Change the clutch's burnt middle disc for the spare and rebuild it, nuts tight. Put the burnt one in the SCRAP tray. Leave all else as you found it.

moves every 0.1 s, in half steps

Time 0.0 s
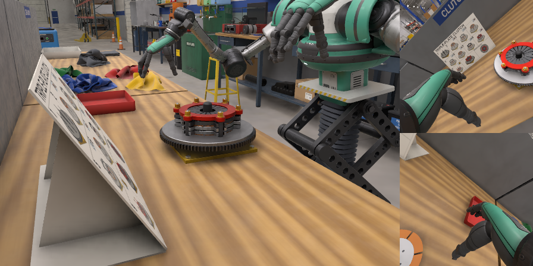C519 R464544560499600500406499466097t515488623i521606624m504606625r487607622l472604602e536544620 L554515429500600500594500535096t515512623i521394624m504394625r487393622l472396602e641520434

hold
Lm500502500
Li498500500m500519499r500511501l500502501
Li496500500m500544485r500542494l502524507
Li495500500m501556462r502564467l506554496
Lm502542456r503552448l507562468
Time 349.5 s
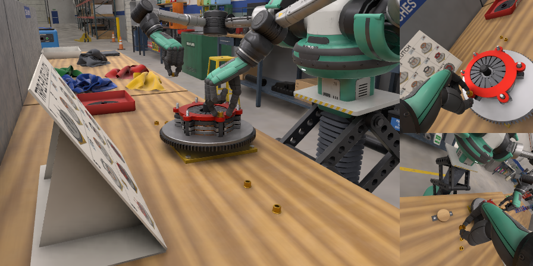C519 R479541542500600500589500454002t516535624i516557626m507545563r490543556l478542550e516504604 L515551456501600500600499500009t515470624i516435626m506457574r490460566l479461559e597470400

L497500499497400499500
L497500504497398499500
L498500505497396499500e411484567
L500500504499394498500
L499500503499392498500e422502570
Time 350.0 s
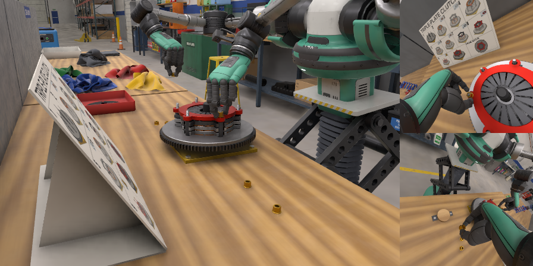C519 R479541542500600500589500455002t516535624i516557626m507545563r490543556l478542550e516504604 L515551457499600501560500580009t515470624i515436626m506457574r490460566l479461559e577469413

L500500504498392496500e431504570
L500500504498392496500e441506567
L503500505499390498500
L504500503501394497500
L504500503501428497500e478520522
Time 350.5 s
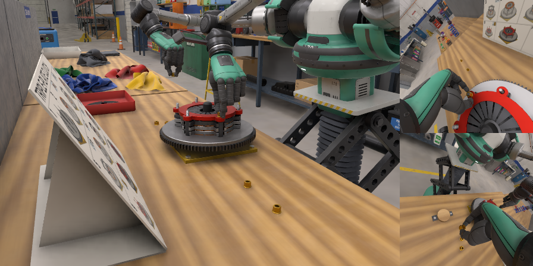C519 R479541542500600500589500455002t516535624i516557626m507545563r490543556l478542550e516504604 L515551458499600500466500594009t515470624i515436626m506457574r490460566l479461559e563473427

L501500502499470498500
L500498500500494500500
hold
Rt500513496 Li500503500
Lt500496500i501506500
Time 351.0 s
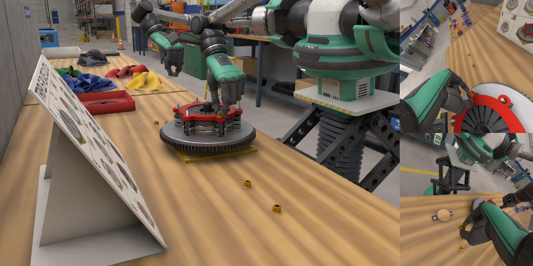C519 R479541542500600500589500455002t516535624i516557626m507545563r490543556l478542550e516504604 L515551458500600500454500589008t515470624i515437626m506457574r490460566l479461559e562473428

L500500500500502500500i501506500
L500500500500504500500
L501500502500504500500t500496500i500501499
L501500502500512500500t500499500i500505499
L501500502500524500500t501494498i502511497m500500499r500500499l500500499
